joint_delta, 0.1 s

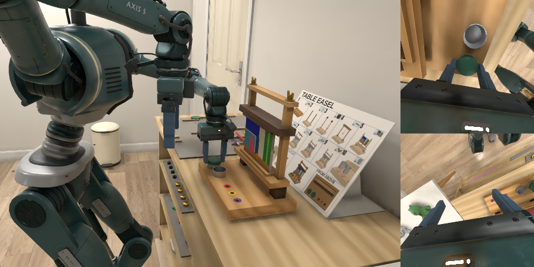R joints -11 125 25 134 122 -74 50, 302 -264 266, 0 0 -100, 0 100 0, 110. L joints 69 26 -83 103 -109 92 0, 415 63 65, 0 0 -100, -96 -27 0, 48. Torso joints 394. Base. Camera 355 -891 483, 1 94 -33, 100 0 4

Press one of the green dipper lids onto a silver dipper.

L497500498499496496499490 B500500500
